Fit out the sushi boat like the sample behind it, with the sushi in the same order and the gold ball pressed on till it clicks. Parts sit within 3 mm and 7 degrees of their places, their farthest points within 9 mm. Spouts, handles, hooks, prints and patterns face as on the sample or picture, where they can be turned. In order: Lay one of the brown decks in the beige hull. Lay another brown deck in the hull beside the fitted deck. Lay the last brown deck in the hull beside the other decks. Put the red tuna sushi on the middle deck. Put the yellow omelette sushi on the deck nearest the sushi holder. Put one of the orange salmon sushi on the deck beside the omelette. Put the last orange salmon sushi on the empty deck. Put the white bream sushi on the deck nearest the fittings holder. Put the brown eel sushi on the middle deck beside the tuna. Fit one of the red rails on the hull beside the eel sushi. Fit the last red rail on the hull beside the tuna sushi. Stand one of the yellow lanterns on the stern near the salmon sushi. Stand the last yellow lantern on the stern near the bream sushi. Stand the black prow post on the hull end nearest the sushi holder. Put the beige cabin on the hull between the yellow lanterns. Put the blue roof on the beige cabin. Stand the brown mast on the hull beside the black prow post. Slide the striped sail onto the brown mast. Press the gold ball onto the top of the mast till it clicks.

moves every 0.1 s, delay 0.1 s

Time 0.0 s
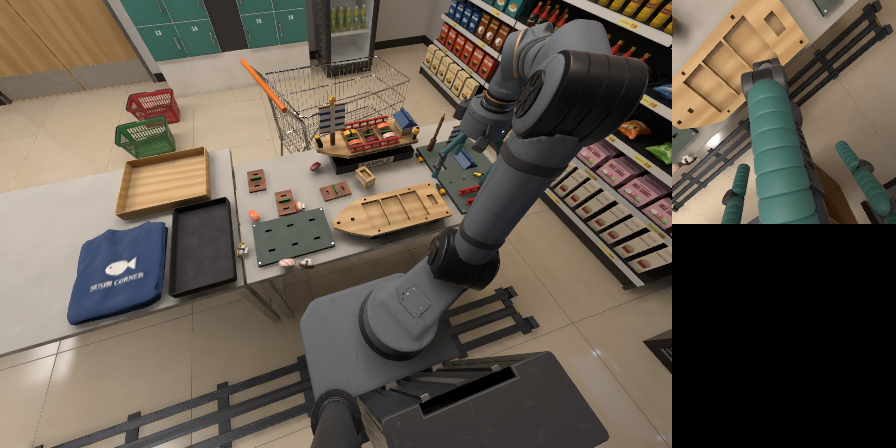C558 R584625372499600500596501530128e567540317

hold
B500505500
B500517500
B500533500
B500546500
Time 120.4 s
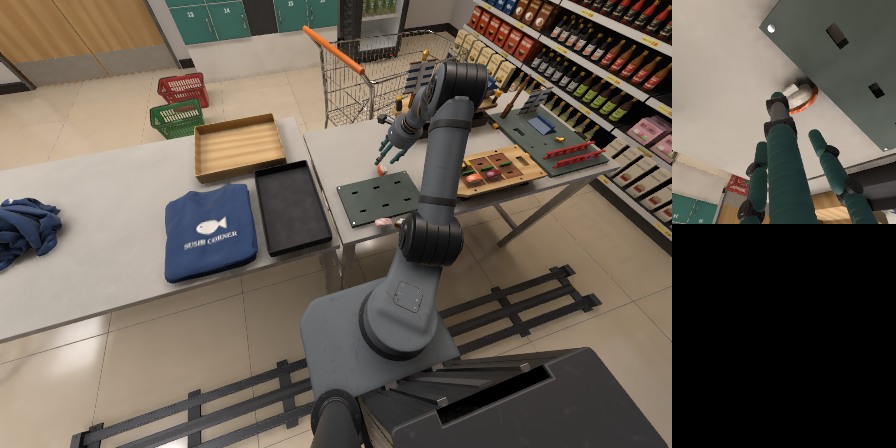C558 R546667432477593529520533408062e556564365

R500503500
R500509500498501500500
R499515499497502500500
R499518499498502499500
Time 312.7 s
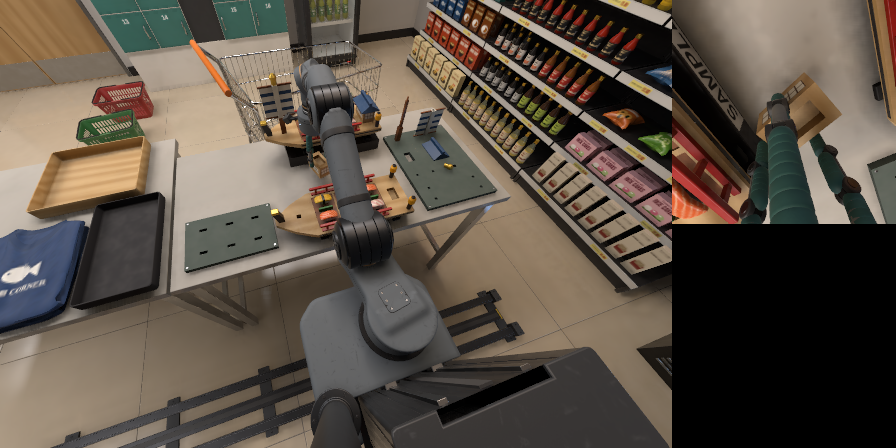C558 R480663426499600500555500417058e496577371

hold
R509491496500501500500
R519481491500502500500
R529473486500504500500
R534471483500504500500
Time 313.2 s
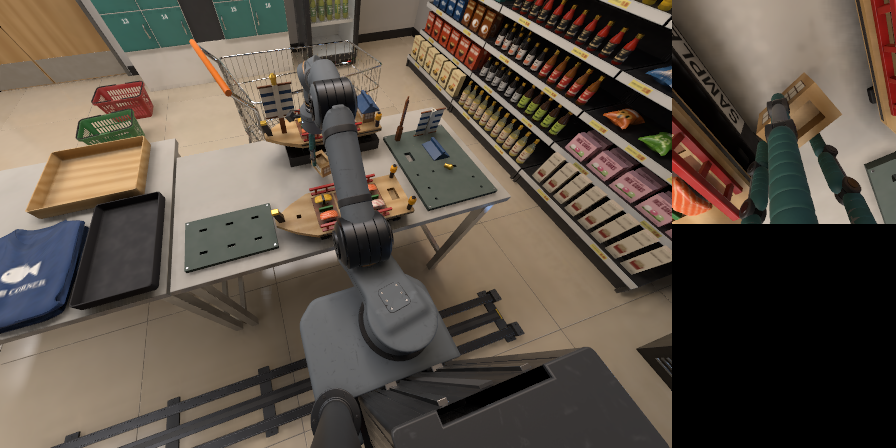C558 R485658424499600500553501415058e500568367

R537471481499504499500
R538472480499505499500
R539473480499505500500
R540475480498505500500
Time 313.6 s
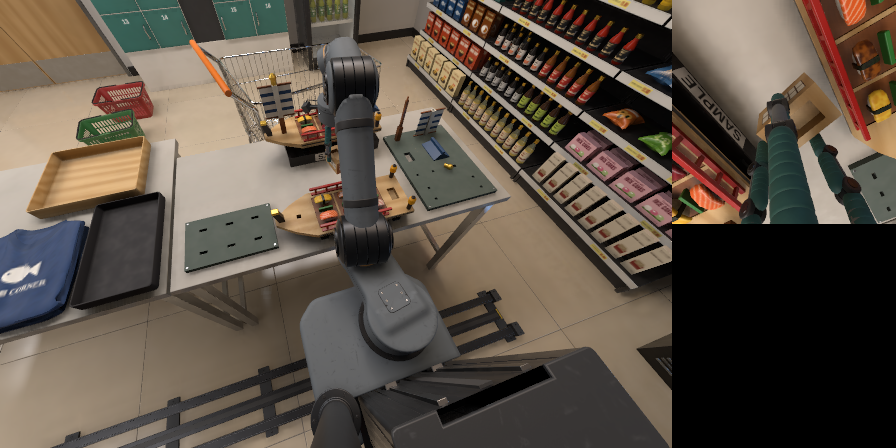C558 R504644415499600501547502411058e510556357

R542480480498505499500
R544486479499505499500
R545494477499506500500
R545502477499506500500
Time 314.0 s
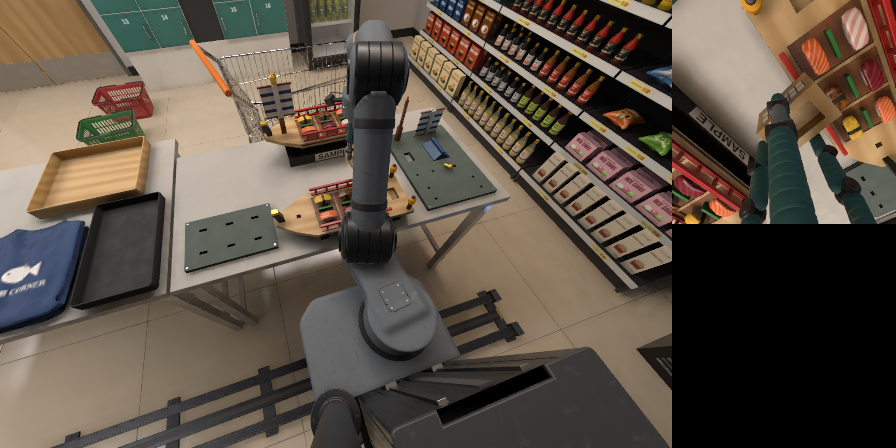C558 R520637407499600501540501408058e519548349

R544511478499505499500
R543517479499505499500
R541520480499505500500
R538521481500505500500
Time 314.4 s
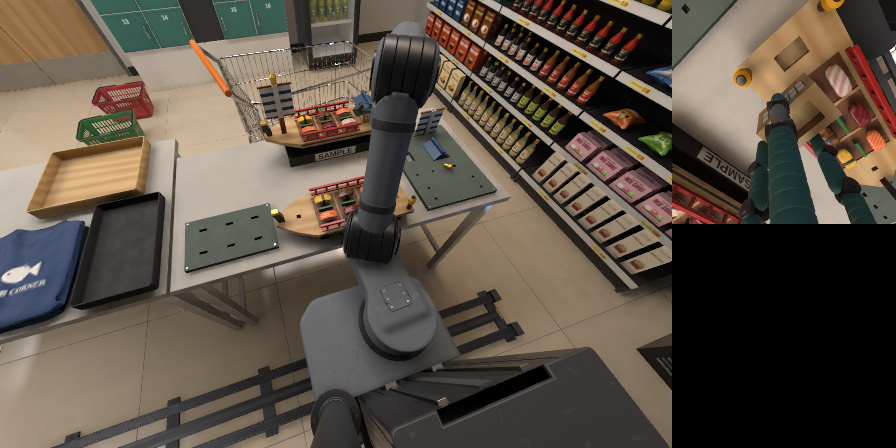C558 R539643397499600500532500405058e528546345

R526522487500504500500
R513521493500503499500
R504514497
hold
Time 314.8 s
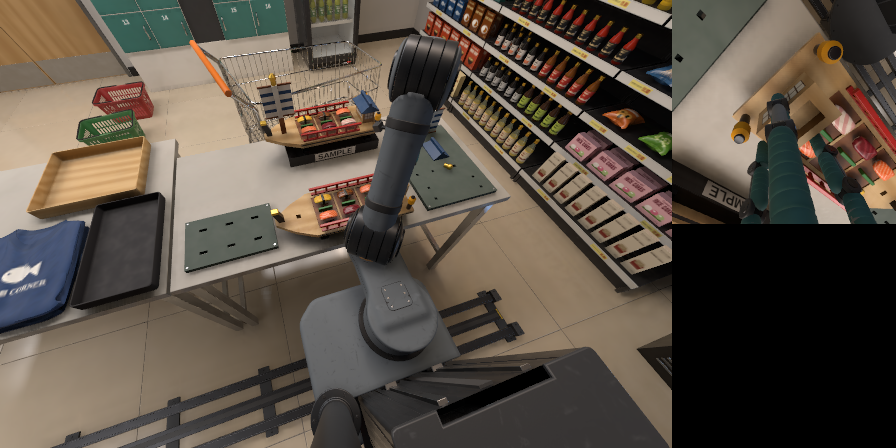C558 R549653392499600500527501404058e532547346

hold
hold
hold
hold
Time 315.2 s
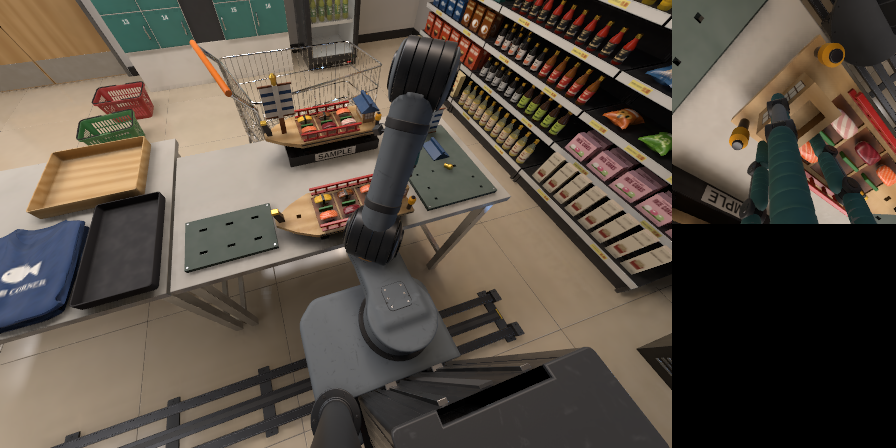C558 R549653392499600500527501404058e532547346

R500499501
hold
hold
hold
hold
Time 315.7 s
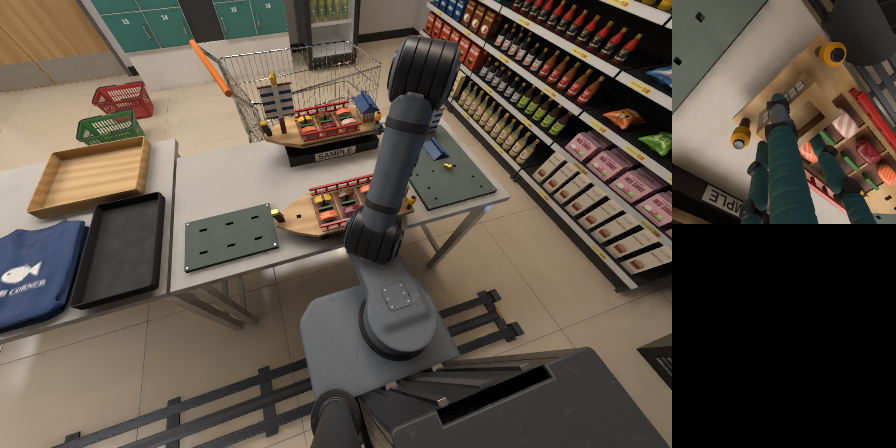C558 R549653393499600500527501404058e532548346

hold
R499501500
R499503500499500501500
R500504500
R500505500
R500505499
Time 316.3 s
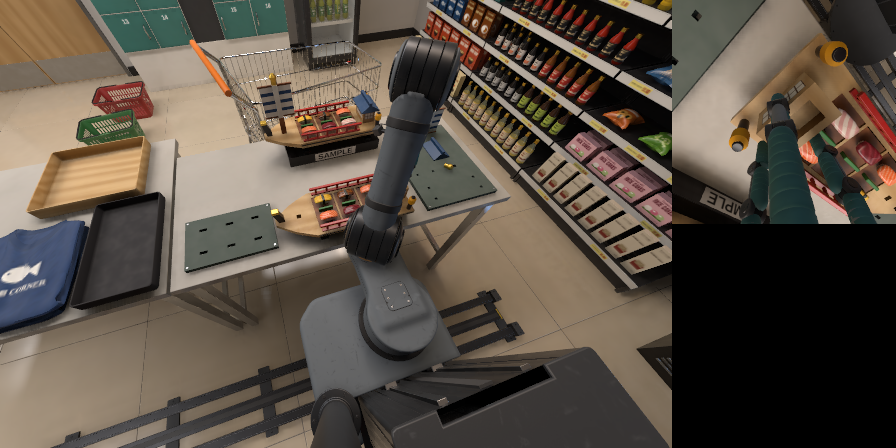C558 R549654393498600499527500404058e533548347

R499504499
R500504500
R500505500
R500505500
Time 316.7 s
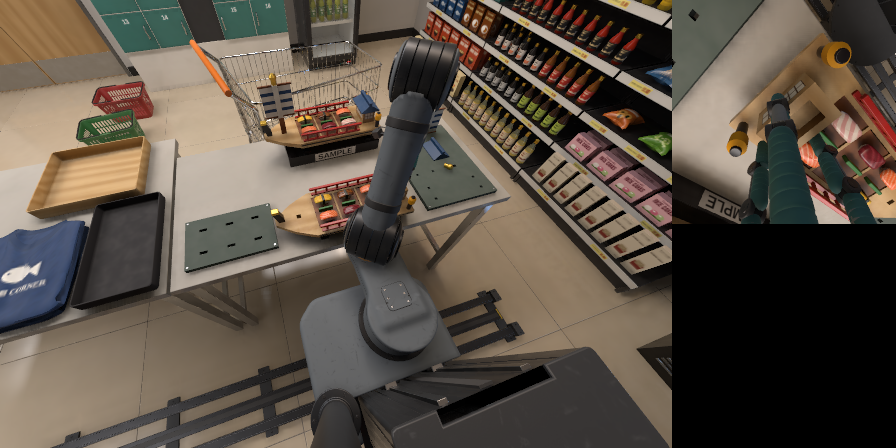C558 R549657392499600500527500404058e533549348

R499505500
R499504500
R500504500
R500505500
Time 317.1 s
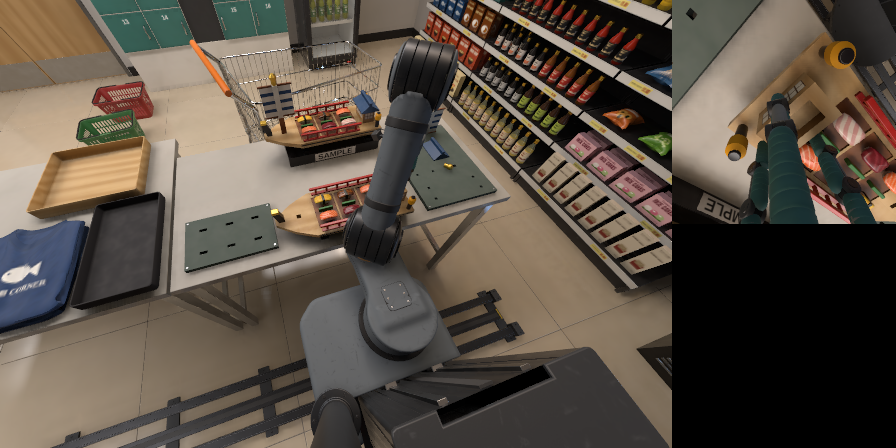C558 R549658393499600500527500404058e533550349

R500500501500500500500
R500500500
hold
hold
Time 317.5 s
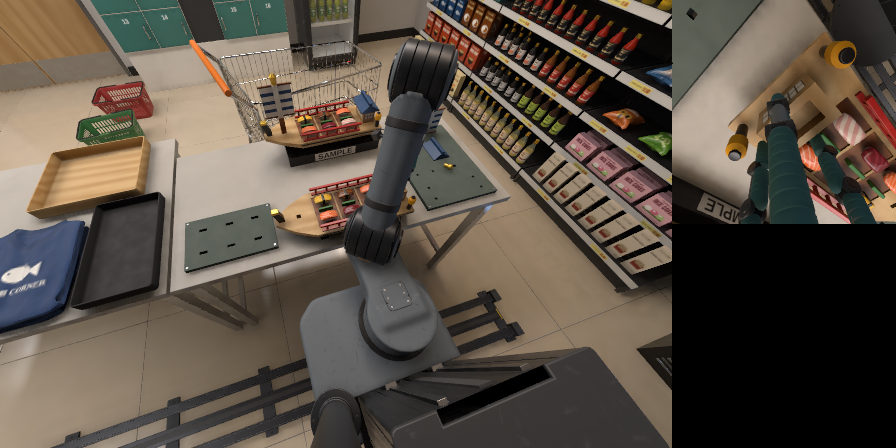C558 R549658393499600500527500404058e533549349

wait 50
R500500500500500501511
hold
hold
hold
